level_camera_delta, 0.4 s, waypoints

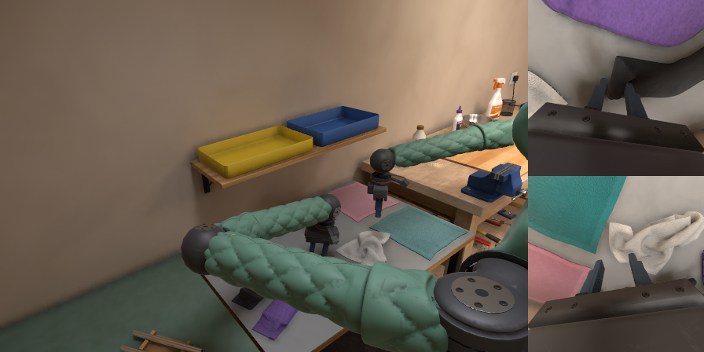R 394 724 1143, 0 100 0, -26 0 -97, 44. L 140 814 1001, -17 99 0, -99 -17 -2, 32. Camera 856, -3 43 90, 100 6 0

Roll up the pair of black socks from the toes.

R499499499500500500500 L499521499500500501500
